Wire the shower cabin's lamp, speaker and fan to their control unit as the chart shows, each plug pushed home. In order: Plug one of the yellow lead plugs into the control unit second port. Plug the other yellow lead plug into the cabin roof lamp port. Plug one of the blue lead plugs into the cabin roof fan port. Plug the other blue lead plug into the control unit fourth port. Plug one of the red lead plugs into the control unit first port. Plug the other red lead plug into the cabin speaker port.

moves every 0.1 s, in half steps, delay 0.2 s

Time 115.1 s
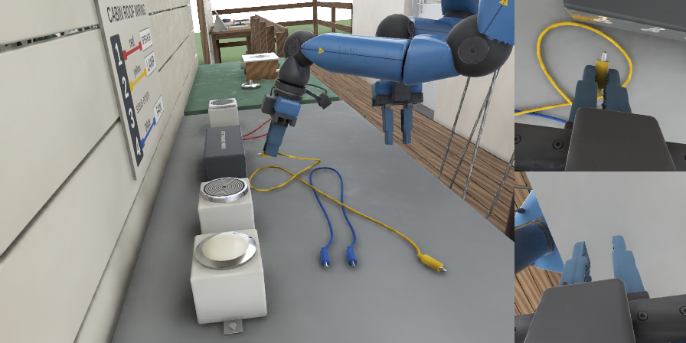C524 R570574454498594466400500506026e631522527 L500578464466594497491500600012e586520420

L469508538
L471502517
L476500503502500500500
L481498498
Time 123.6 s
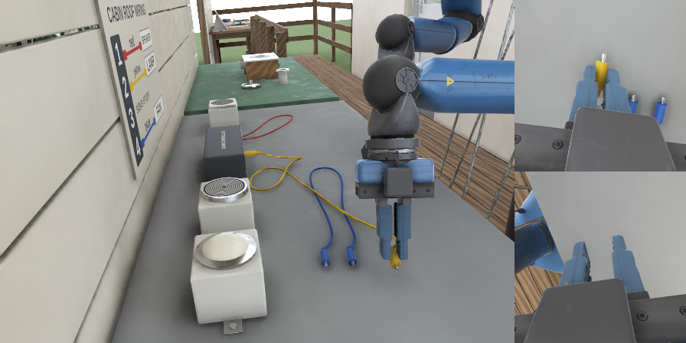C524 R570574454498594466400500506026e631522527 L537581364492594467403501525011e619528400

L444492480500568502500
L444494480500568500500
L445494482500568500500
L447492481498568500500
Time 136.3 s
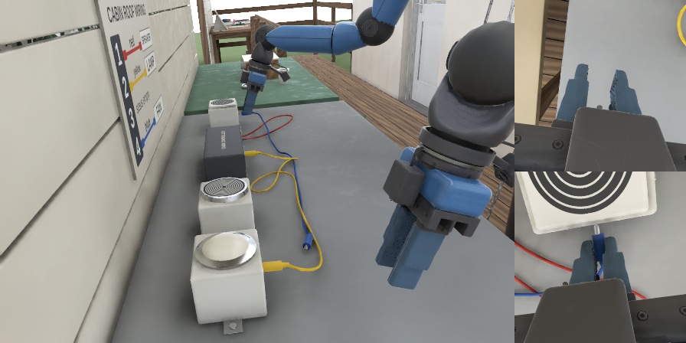C524 R484580562467594497491500600011e573519526 L532569341466594497491500600026e611527395

R475498497
R473500498
R473500498
hold
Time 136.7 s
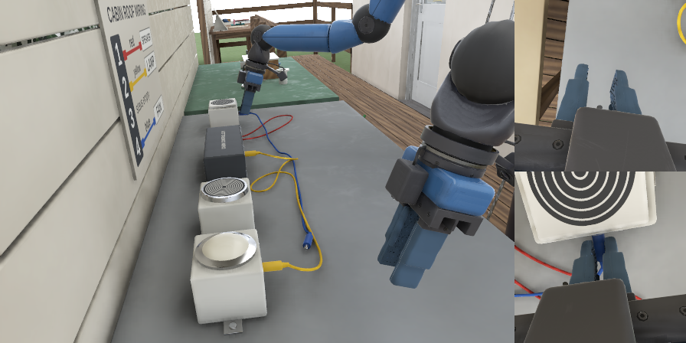C524 R482580562468595497491500600011e570517527 L533569341466594497491500600026e611527395

hold
R485500499499500506500
R494500499
R496498499
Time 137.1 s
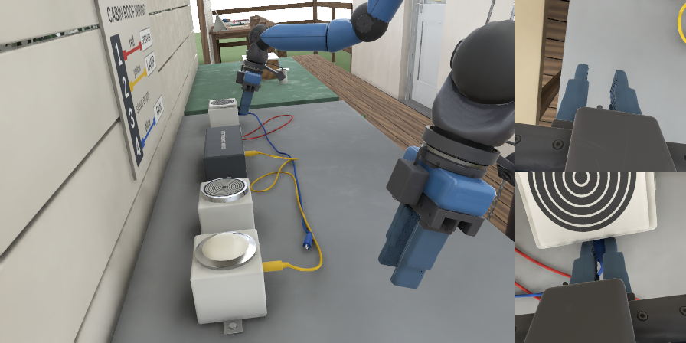C524 R482580562468595497492500600011e570517527 L533569341466594497491500600026e611527395

R498500498
hold
hold
R497498497
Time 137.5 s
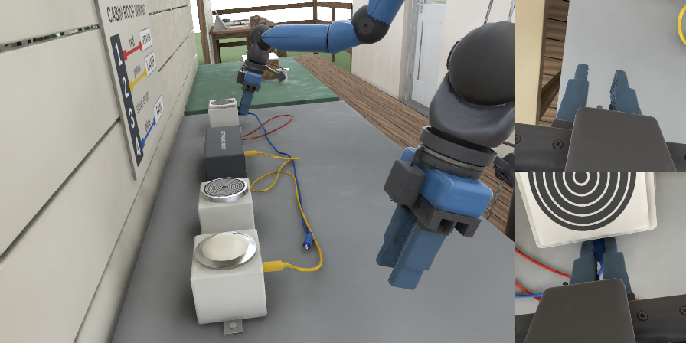C524 R482580562466594497491500600011e572518526 L532569341466594497491500600026e611527395

hold
hold
hold
R498500498500500502515
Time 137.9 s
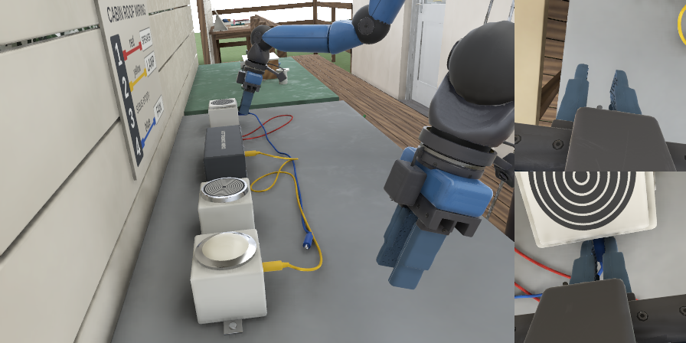C524 R482580562466594497492500600011e572518526 L532569341466594497491500600026e611527395

hold
hold
hold
hold
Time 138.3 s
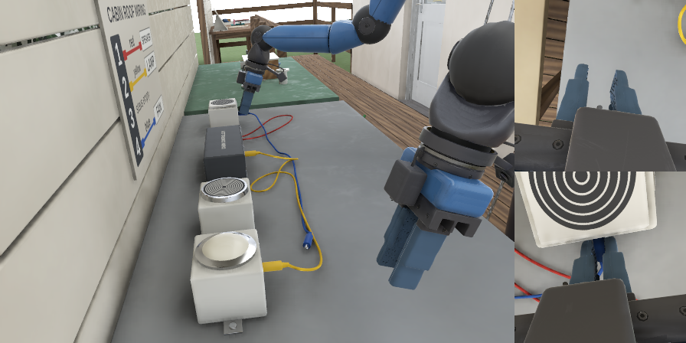C524 R482580562466594497492500600018e572518526 L532569341466594497491500600026e611527395

hold
R502496500
R504490501
R508484498
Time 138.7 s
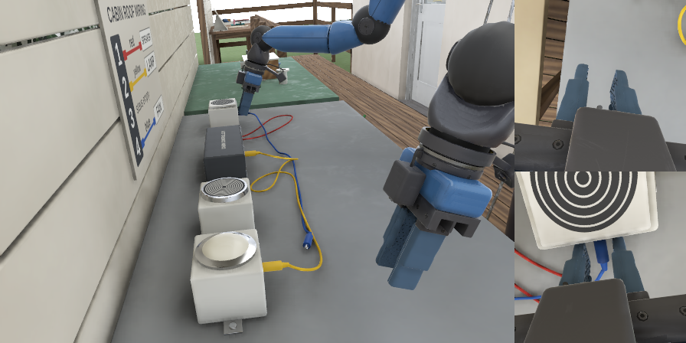C524 R482580562465594497492500600026e572518526 L532569341466594497491500600026e611527395

R513476485500496500500
R517472467500492500500
R517476439500488500500
R518484414500482500500
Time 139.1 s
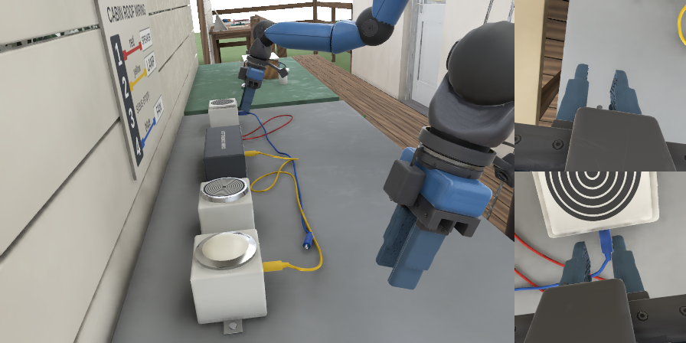C524 R484575559465594496489500599026e575520524 L532569341466594497491500600026e611527395

R519490400500480498500
R520492395498478498500
R517492394498478500500
R517494394500478500500
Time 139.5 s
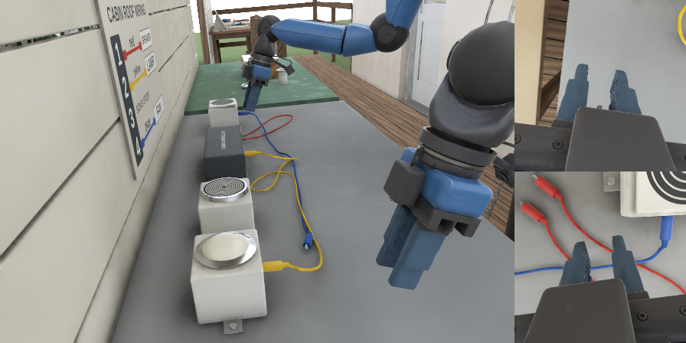C524 R488572538467594491474500597026e583524516 L532569341466594497491500600026e611527395

R520494395500478500500
R519492393498478500500
R517492394498478500500
R517492394498476500500
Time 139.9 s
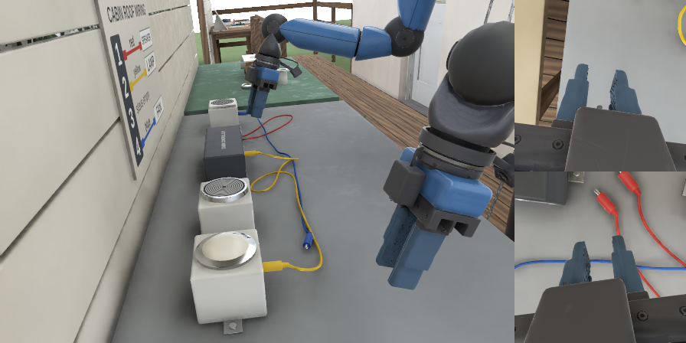C524 R492571514468594486459500591026e589526510 L532569341466594497491500600026e611527395

R519492393500476498500
R519492393500478498500
R520494395498478500500
R520496395498478500500
